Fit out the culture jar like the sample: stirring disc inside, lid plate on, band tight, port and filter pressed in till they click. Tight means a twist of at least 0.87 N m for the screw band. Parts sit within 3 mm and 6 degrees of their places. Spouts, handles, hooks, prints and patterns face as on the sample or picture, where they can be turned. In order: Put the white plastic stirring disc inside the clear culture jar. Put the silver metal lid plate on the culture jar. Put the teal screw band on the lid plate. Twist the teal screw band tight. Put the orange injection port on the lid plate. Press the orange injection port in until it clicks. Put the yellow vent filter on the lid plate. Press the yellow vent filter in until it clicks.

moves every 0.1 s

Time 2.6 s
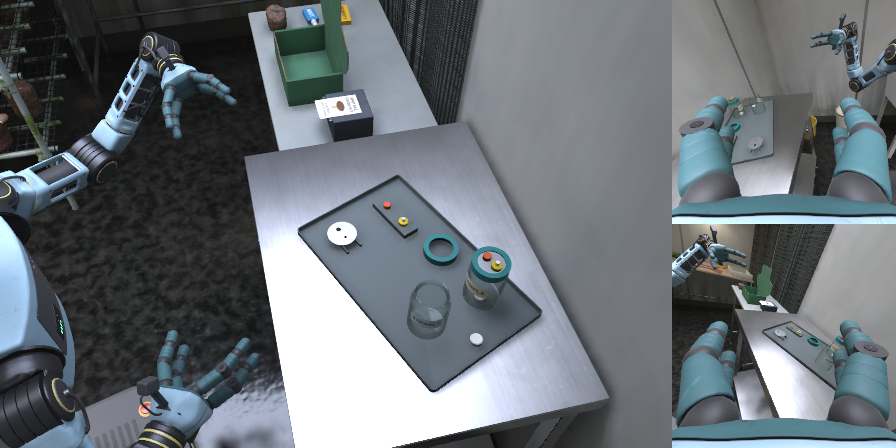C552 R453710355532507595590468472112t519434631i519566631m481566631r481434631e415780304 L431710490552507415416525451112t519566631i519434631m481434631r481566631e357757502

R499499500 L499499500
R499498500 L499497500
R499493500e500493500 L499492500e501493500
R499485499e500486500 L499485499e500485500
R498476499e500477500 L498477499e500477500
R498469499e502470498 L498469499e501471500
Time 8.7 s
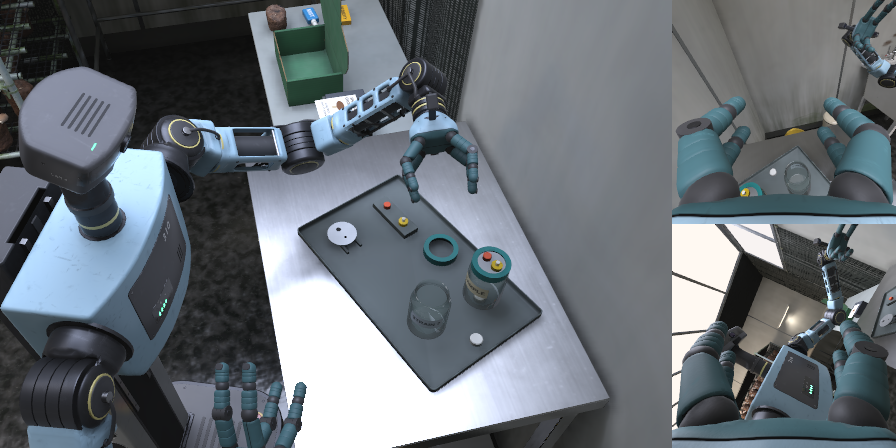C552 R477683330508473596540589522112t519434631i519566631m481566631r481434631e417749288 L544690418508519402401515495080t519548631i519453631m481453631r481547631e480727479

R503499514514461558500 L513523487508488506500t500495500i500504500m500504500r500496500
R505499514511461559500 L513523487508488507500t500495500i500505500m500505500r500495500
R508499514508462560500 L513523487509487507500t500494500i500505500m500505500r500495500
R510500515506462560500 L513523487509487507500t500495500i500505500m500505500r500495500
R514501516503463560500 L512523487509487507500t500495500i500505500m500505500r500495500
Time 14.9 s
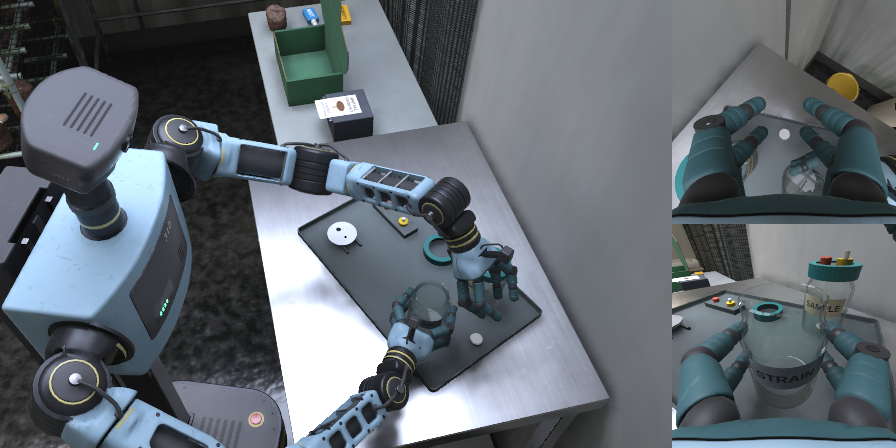C552 R545766406546517587588500453072t519456631i519544631m481544631r481456631e466728310 L572742394547577456432500426038t519527631i519473631m481473631r481526631e487724461

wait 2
R498492500 L501498499
R495486500500499500500 L504499497500501500500
R484482502500495500500 L508509495500502500500
R472484504501492500500 L511523494500503500500
R467488505501492500500 L509539494500504500500
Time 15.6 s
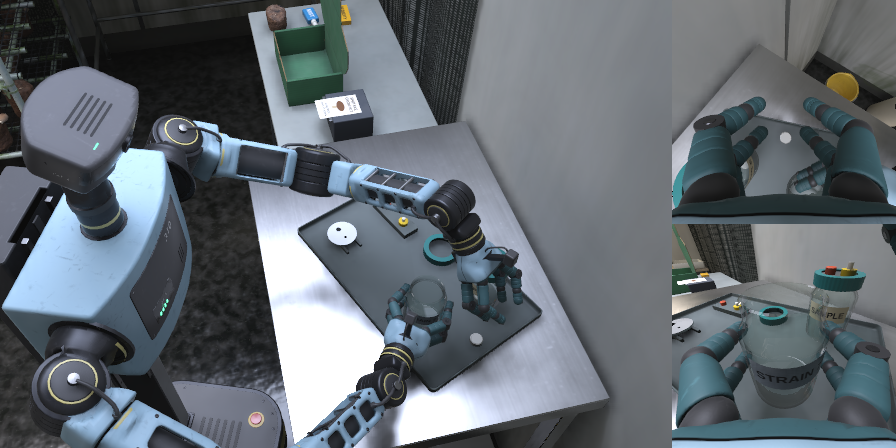C552 R543762406544518588589500455072t519456631i519544631m481544631r481456631e466725307 L574743393547577456431500427038t519527631i519473631m481473631r481526631e488724459

R470493504501493500500 L505550497500505500500e495515488
R480496502 L496552500500505500500
L489546504500505499500
R495498501 L485534505
L484522506500503500500
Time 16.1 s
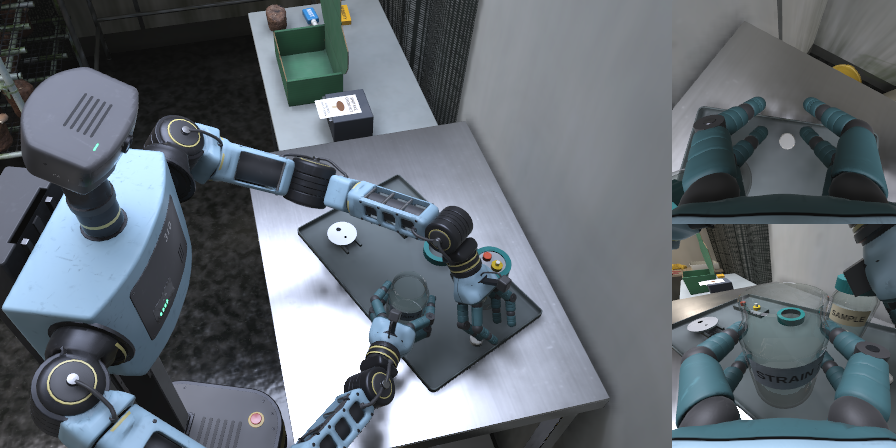C552 R534760407538517591592500461072t519456631i519544631m481544631r481456631e465724303 L574761392544577453427500432038t519527631i519473631m481473631r481526631e484731459

L488512503
L492505502
L496501500500500500500
R499499499
hold
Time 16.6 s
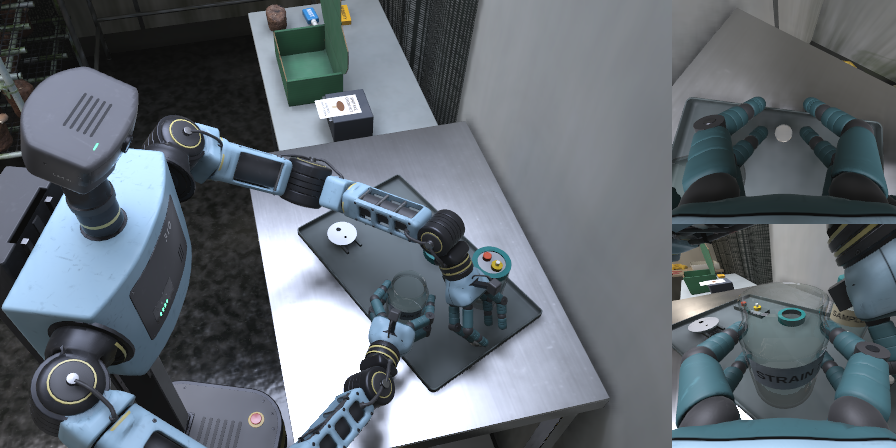C552 R534760407538517591592500462072t519456631i519544631m481544631r481456631e465724303 L571765393543577452426500433038t519527631i519473631m481473631r481526631e483733461

hold
L499504500
L499509501
L499516501
L499520501
L498519500500500499500
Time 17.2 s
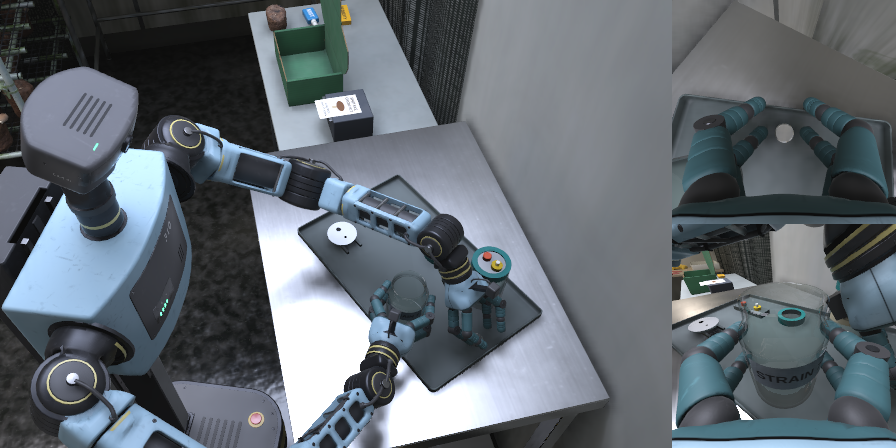C552 R534760407538517591592500462072t519456631i519544631m481544631r481456631e465724303 L571770394543577452426500433038t519527631i519473631m481473631r481526631e482734460

L499516500t500494500i500506500m500506500r500494500
L498510500t500490500
L499506500t500495500
Lt500495500i500506500m500506500r500494500
Li500504499m500504499r500496499
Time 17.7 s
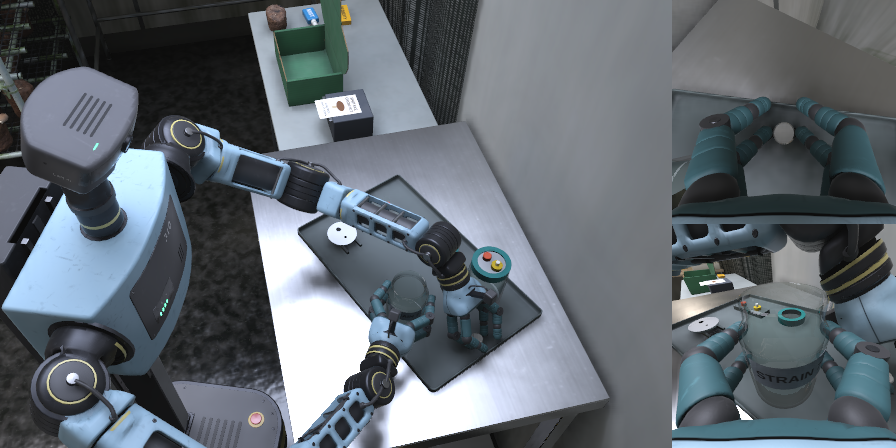C552 R534760407538517591592500462072t519456631i519544631m481544631r481456631e465724303 L571774393543576452426500433024t519520631i519480631m481479631r481521631e481735460

Lt500494498i500510497m500510497r500490497
Lt500491496i500514494m500515494r500484494
Lt500491496i500515494m500518493r500482493
hold
Li500505498
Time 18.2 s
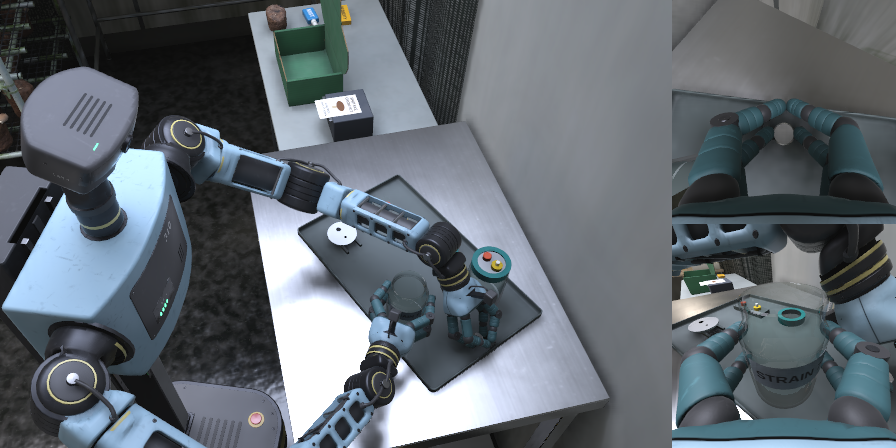C552 R534760407538517591592500462072t519456631i519544631m481544631r481456631e465724303 L571774393543576452426500433000t519510627i519494626m481482631r481518631e481735460

Lt500507504i500488506m500501501r500499501
Lm500502501r500498501
Lt500507503
hold
L499499500i500498500m500504499r500496499
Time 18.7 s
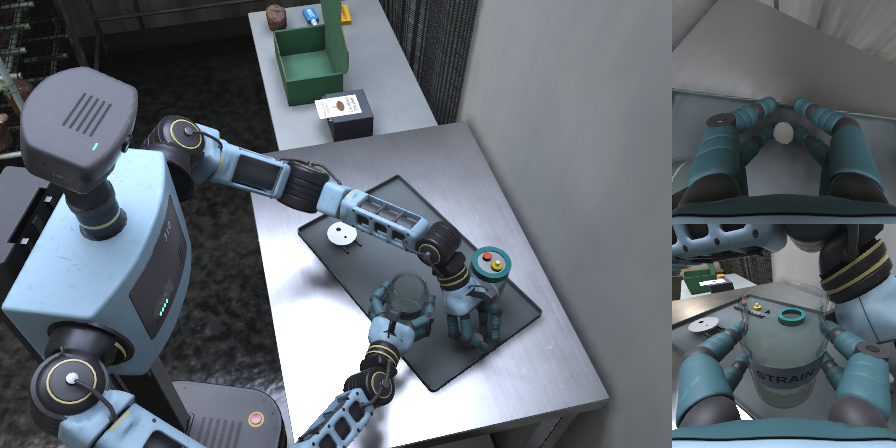C552 R534760407538517591592500462072t519456631i519544631m481544631r481456631e465724303 L571774394543576452426500433017t519517631i519484631m481480632r481519632e481735460

R499499500504500504500 L504496498
R499499500508500509500 L509490496500500501500m500505498
R499500500514500515500 L508475495502499502500r500495498
R499500499517500518500 L501460495504499504500m500506498
R499500499519500520500 L485448499507498506500r500494498
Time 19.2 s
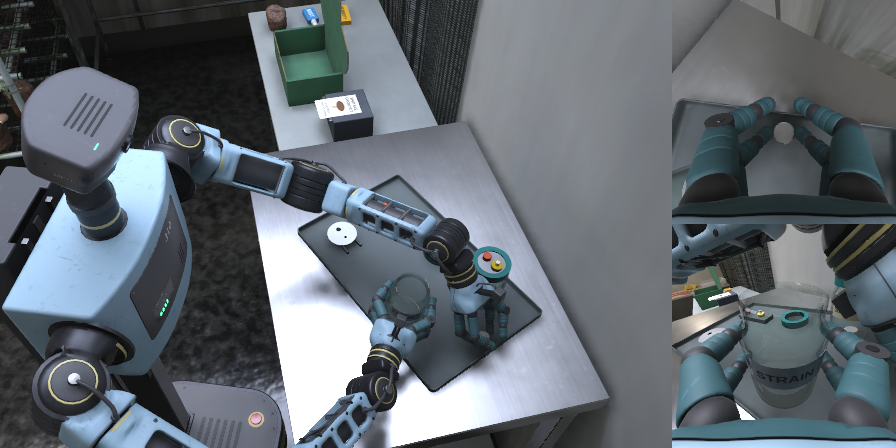C552 R534760407536511593591517463072t519456631i519544631m481544631r481456631e465726305 L573769392542578454426500433018t519517631i519483631m481481632r481519632e484731457

R498499500519500521500 L470443504509497508500m500506498e508483507
R498499500518500519500 L457443509510496510500m500507498r500493498
R498500500515500517500 L449445511511496511500
R499500499510500511500 L445451513511496511500
R499499500506500506500 L443456514511497511500m500508497r500492497
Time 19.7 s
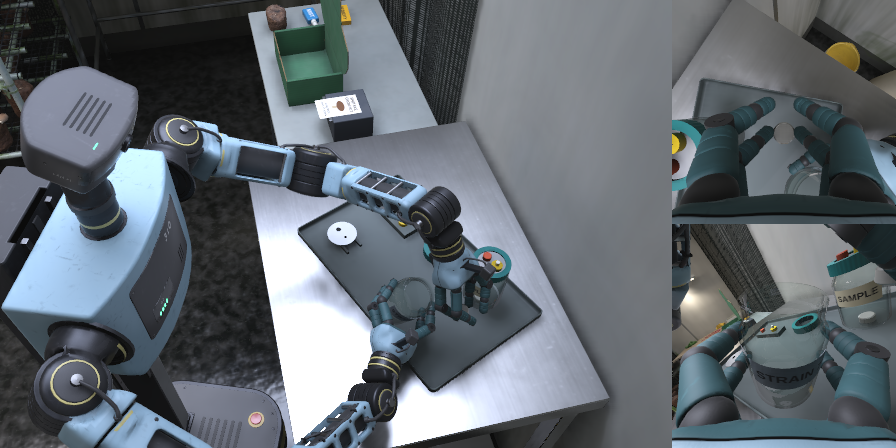C552 R534760407535498594584546470072t519456631i519544631m481544631r481456631e464730307 L559748395534588466429500429018t519517631i519483631m481481632r481519632e486726463

L447467514509497509500
L453479514507498507500e498499510
L466494511504499505500m500509497r500491497
L479505508
L489509504
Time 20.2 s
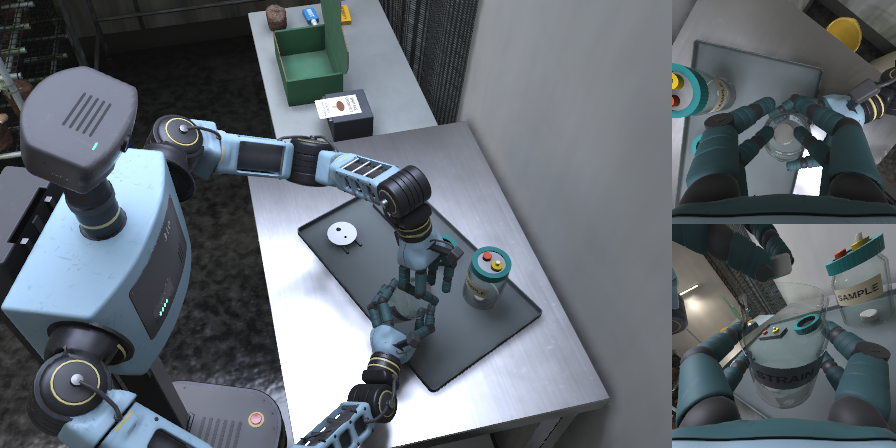C552 R534760407535496594583549471072t519456631i519544631m481544631r481456631e464730308 L542740401528593474431500427018t519517631i519483631m481481631r481519631e485725468

Lm500510497
Lr500490497
hold
Lm500511497
Lr500489497
hold
L498499500m500511497
L497499500m500512496r500488497
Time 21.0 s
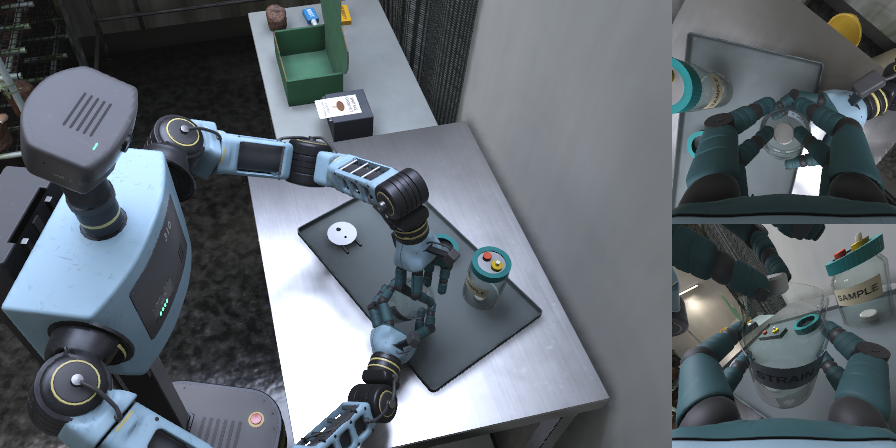C552 R534760407535496594583548471072t519456631i519544631m481544631r481456631e464730308 L541742401527593475431500427018t519517631i519483631m481481632r481519631e485726468

hold
Lr500488496
Lm500513496
hold
Lr500487495
Lm500514495
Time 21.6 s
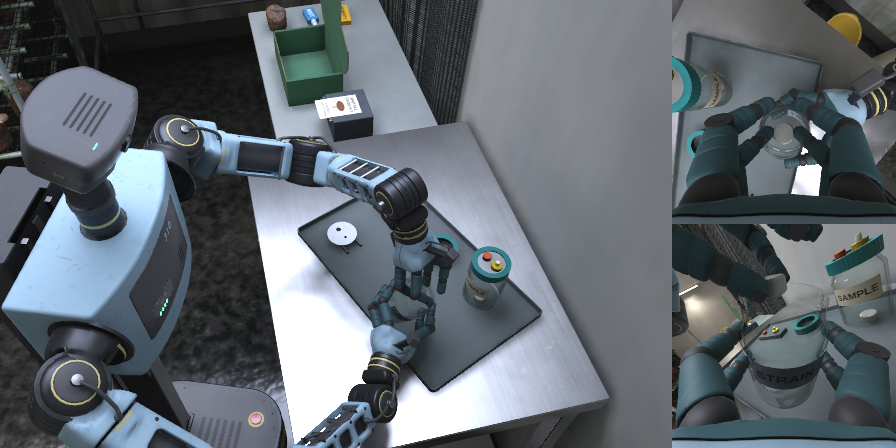C552 R534760407535496594583548471072t519456631i519544631m481544631r481456631e464730308 L541742401527593475431500427018t519517631i519483631m481481632r481518632e485726468

Lt500509500i500491500m500504496r500497496
Lm500503496r500499497
Li500492500m500501497r500500497
Lm500500498r500500498
Lm500499499r500501499
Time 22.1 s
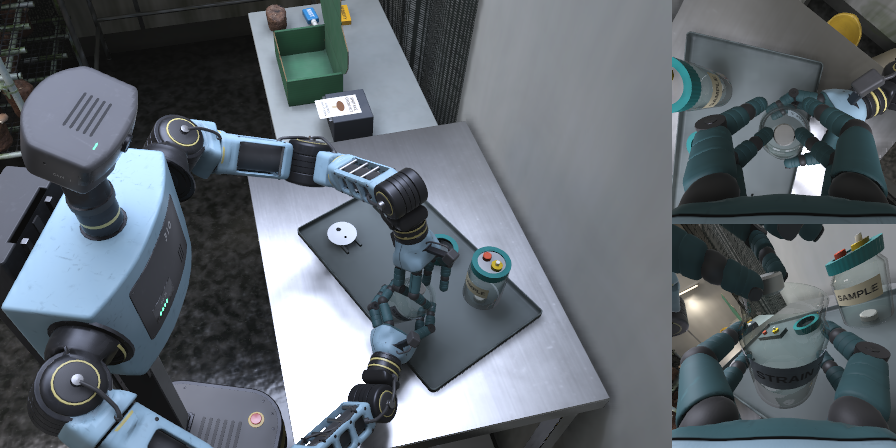C552 R534760407535496594583548471072t519456631i519544631m481544631r481456631e464730308 L541742401527593475431500427034t519526631i519475631m481481629r481520629e485726468

Lm500498500r500502500
L499495499m500497501r500503501
L500488498m500496502r500504502
L496483505501500501500m500495502r500504502
L488483517502501501500e500489514
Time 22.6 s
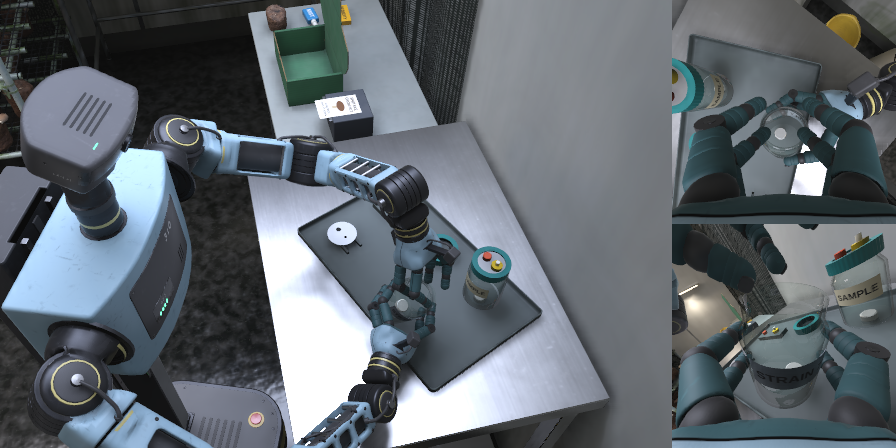C552 R534760407535496594583548471072t519456631i519544631m481544631r481456631e464730308 L541739401526593475431500427036t519526631i519474631m481476630r481524630e485725468

R498499500498500498500 L478490533504502503500t500508500i500492500m500490501r500510501e493485535
R498499500495500494500 L469500547505503504500e485485550
R499499501491499489500 L463509557506503506500e477484558
R499500500487499486500 L460515561507504508500m500496500e470485559
R499501500485499484500 L458518561508505509500
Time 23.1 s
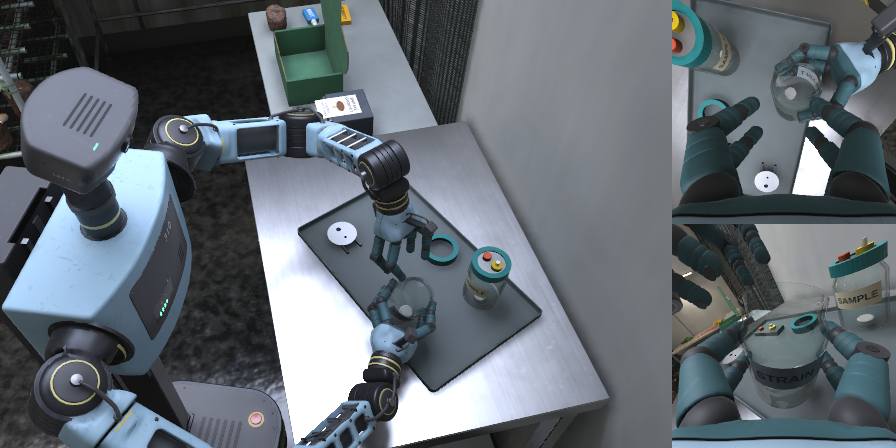C552 R534760407534501594587539468072t519456631i519544631m481544631r481456631e464729307 L531739418521596480429501430051t519534631i519467631m481467631r481533631e479720486

R499502499485500484500 L458521561509505510500
R498503500485500483500 L458523560510506510500
R498504499485500483500 L459525560510506509500
R498505499486500484500 L459527559510506509500
R499507499488500487500 L460530558510505508500
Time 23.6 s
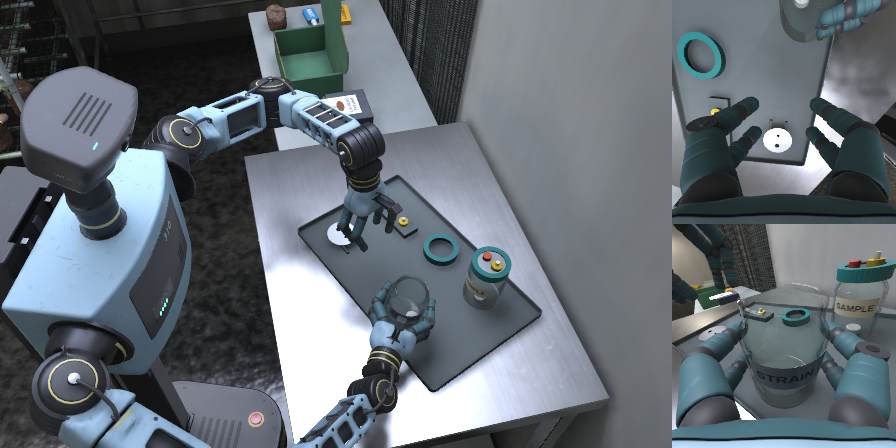C552 R534762407535512593592511463072t519456631i519544631m481544631r481456631e465726305 L515749442509599490424501435051t519534631i519467631m481466631r481534631e463715504

R499508499491500491500 L463533554509504508500
R498508500 L467535548508504507500
R498507499 L473534537506503505500
L481530524505502503500
L489522513503501502500
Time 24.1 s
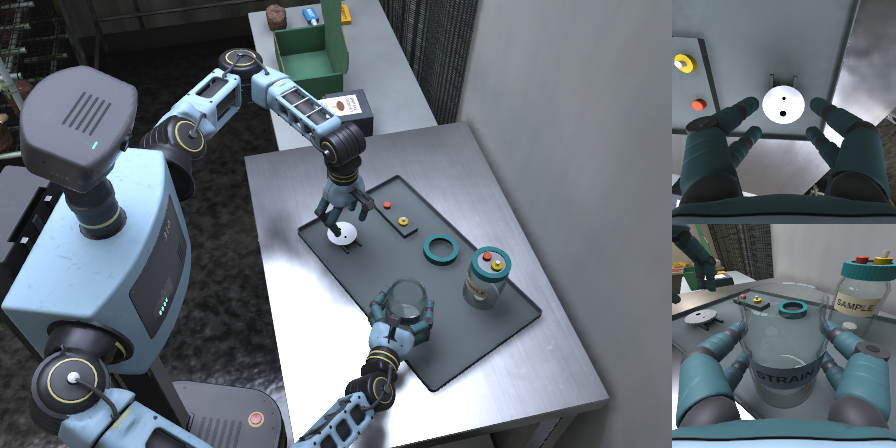C552 R534766408537517592593501463072t519456631i519544631m481544631r481456631e465726306 L503762460501600500421501439051t519534631i519467631m481466631r481534631e448706514

L494513506
hold
hold
hold
hold
L499504499
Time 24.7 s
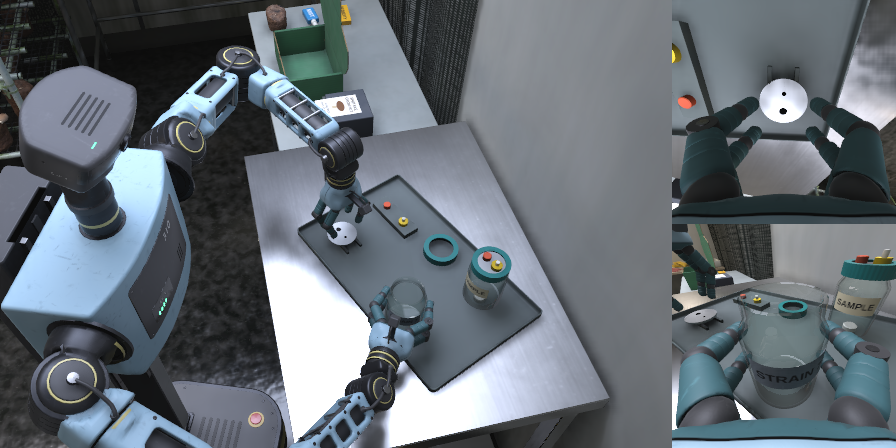C552 R534766408537517591593501463072t519456631i519544631m481544631r481456631e465726306 L502765462500600501420501440051t519534631i519467631m481466631r481534631e447706515

L500510499
L500517498500501500500
L500521498
L500520498
L500516499
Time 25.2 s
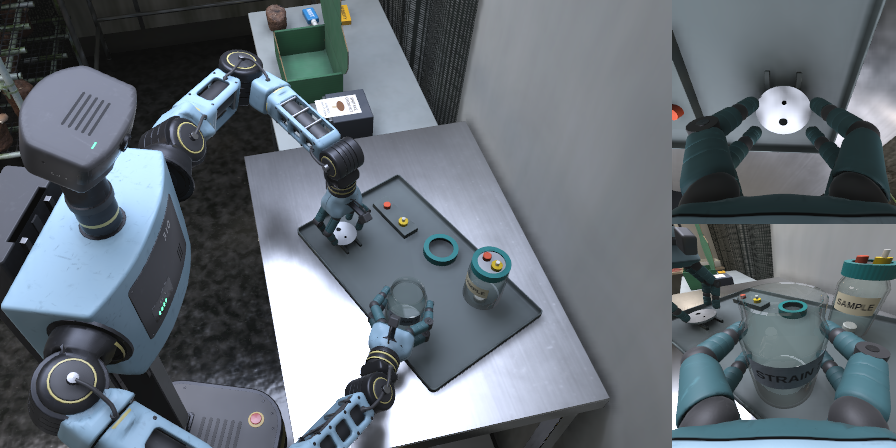C552 R534766408537517591593501463072t519456631i519544631m481544631r481456631e465726306 L502771462500600501420500440051t519534631i519467631m481466631r481534631e448708514

L499510500
Lt500495500i500505500m500505500r500495500
hold
L499501499t500498500i500504500m500504500r500496500
Lt500496499i500509498m500508498r500492498
hold
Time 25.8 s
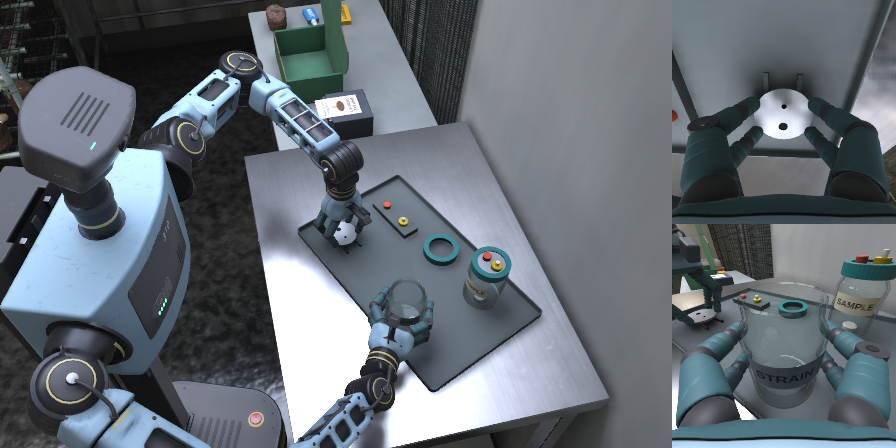C552 R534766407537517591593501463072t519456631i519544631m481544631r481456631e465726306 L502774462500600501420501440048t519532631i519468631m481468631r481532631e448709514

Lt500494499i500510498m500509498r500490498
Lt500494499i500509499m500509499r500490499
Lt500494500i500510499m500510499r500491499
Lt500494499i500511498m500511498r500489498
Lt500493499i500512498m500512498r500488498
Li500514497m500514497r500486497
L499499499t500492499i500515497m500515497r500485497
L499493499t500491498i500516496m500516496r500484496
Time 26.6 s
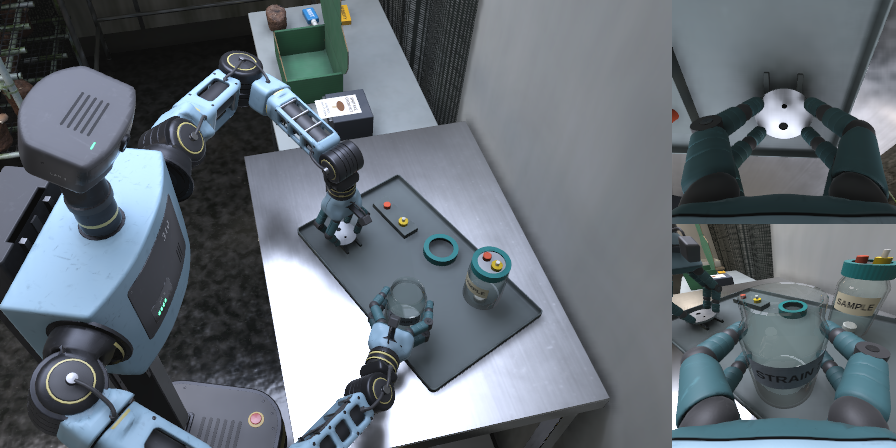C552 R534766407537517591593501463072t519456631i519544631m481544631r481456631e465726306 L502774462500600501420501440040t519528630i519472631m481472631r481528630e448709514

L501483495500498500500t500490498i500518496m500518496r500482496
L505470489500494500500t500489497i500519495m500519495r500481495
L511462478500489500500
L518457467500484500500
L523458457500480500500
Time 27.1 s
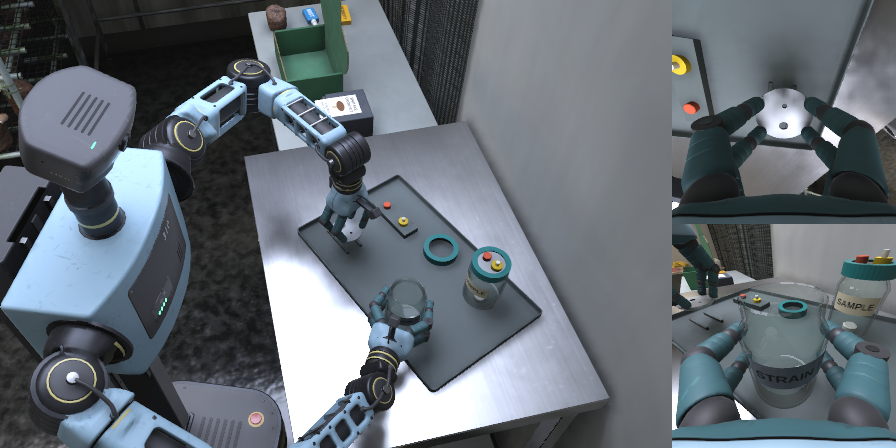C552 R534766408537517591593501463072t519456631i519544631m481544631r481456631e465726306 L506762455500600501428500431040t519528630i519472631m481472631r481528631e453711511

L527460451500476500500
L529464447500474500500e556511457
L530467445500472500500e555495456
L531469443500472500500e552480457
L531472442500472499500e548473455
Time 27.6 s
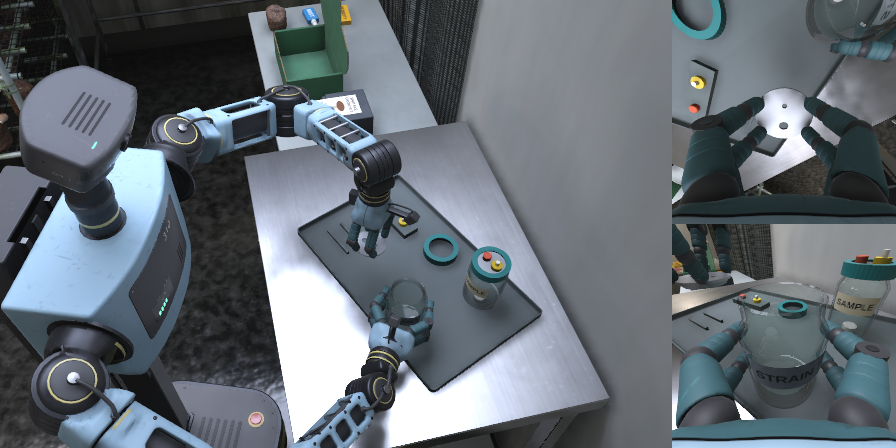C552 R534766408537517591593501463072t519456631i519544631m481544631r481456631e465726306 L518748434499600500457500410040t519528630i519472631m481472631r481528631e473715495

L531475442500472499500e543467454
L532479441500474499500e538462452
L531485444499477499500e532467451
L529493448499481499500e525477452
L523502459499485499500
